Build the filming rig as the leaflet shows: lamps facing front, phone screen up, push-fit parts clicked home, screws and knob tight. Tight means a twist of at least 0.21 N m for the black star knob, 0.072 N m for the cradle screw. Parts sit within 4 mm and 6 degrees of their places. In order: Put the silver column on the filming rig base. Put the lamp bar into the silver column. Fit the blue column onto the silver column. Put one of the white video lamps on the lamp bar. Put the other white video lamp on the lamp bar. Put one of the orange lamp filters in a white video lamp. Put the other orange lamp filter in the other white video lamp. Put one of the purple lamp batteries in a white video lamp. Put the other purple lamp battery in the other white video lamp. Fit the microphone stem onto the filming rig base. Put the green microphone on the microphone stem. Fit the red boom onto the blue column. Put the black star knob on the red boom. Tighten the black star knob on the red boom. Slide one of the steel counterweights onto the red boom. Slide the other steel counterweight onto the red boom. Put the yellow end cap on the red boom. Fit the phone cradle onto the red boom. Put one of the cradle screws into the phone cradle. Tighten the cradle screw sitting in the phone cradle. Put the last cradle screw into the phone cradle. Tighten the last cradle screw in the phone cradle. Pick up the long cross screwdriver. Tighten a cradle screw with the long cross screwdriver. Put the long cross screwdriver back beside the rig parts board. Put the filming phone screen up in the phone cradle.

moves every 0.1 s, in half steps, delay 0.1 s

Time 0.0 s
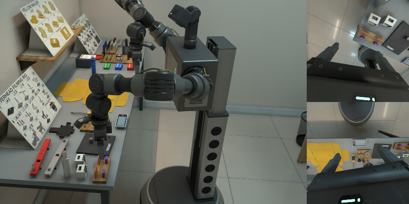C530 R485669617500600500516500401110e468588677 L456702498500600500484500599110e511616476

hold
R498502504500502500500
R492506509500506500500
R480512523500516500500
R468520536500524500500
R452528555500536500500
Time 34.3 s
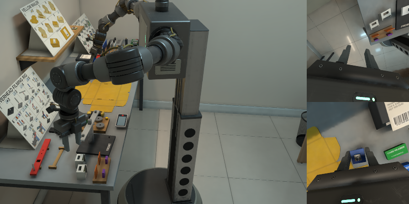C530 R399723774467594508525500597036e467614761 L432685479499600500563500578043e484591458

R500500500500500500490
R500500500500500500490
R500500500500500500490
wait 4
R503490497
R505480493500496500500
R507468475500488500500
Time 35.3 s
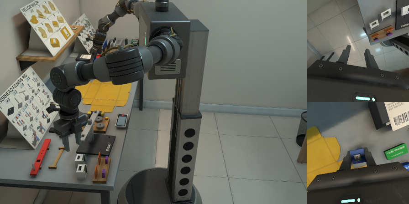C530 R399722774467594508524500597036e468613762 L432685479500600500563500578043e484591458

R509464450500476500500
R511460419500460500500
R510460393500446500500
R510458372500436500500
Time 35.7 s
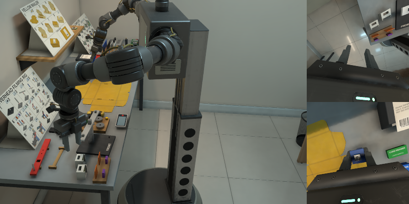C530 R401715763466594502505500600036e475612764 L432685479499600500563500578043e484591458

R512456362500430500500
R514454358497428500500
R515454359497430500500
R517456358499432498500
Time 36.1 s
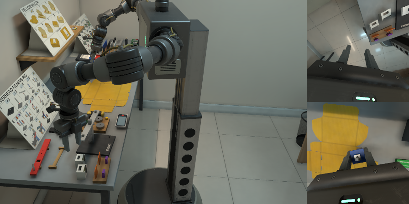C530 R403707737468594487461500592036e476611764 L432685479500600500563500578043e484591458

R518458357500436500500
R517462358499444498500
R518462357499450498500
R520464358499456498500
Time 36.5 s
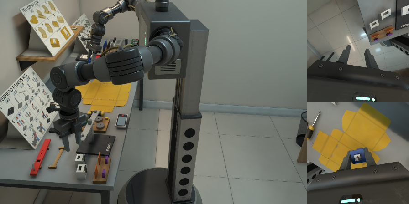C530 R407699710476594476428500569036e466609761 L432685479499600500563500578043e484591458

R521466360500460500500e413484461 Le500500500
R522468361499468498500e406478449
R522468361500474500500
R522472361499480498500
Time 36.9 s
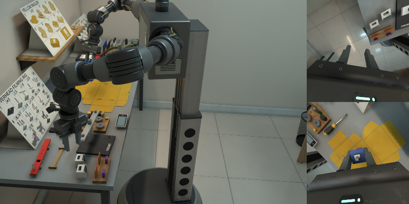C530 R411692683483594471413500549036e448606752 L432685479499600500563500578043e484591458

R524474360500484500500
R524476360499490498500e386478393
R524476360498492501500e391474380
R524476360e397474364
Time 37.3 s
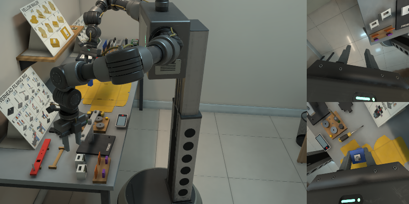C530 R415688656486594469409500541036e426602732 L432685479500600500563500578043e484590458

R525478361500494500500e407476350
R525480361500494500500e421472339
R524478363500492500500e437472340
R525480361499492498500e454476341
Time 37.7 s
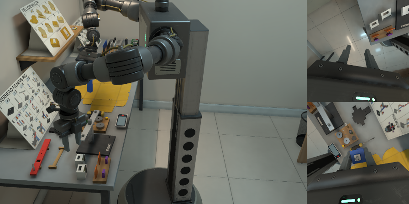C530 R420684629487594469407500537036e410597702 L432685479499600500563500578043e484591458

R525480361499490498500e470476346
R527482363498488501500e484480347
R527482363498484501500e496482355
R528484362498480501500
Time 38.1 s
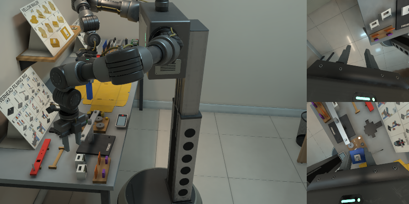C530 R424680603490594468405500530036e406593673 L432685479500600500563500578043e484591458

R528486364500480500500
R525488380500480500500
R521490397498484501500
R515498423497488500500
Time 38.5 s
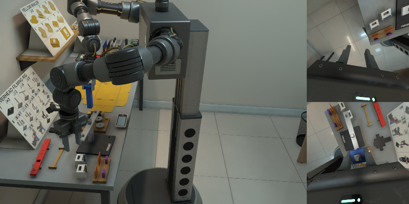C530 R430678577494594467401500517036e409593650 L432685479499600500563500578043e484591458

R511506448497492500500
R505512475
R501510492500498500500
R500506500
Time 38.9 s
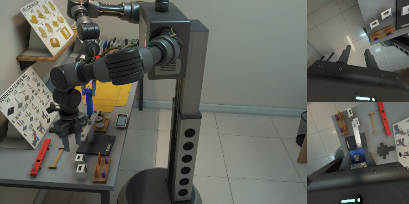C530 R431679568496594466401500512036e410595644 L432685479499600500563500578043e484591458

R500502500
hold
hold
hold
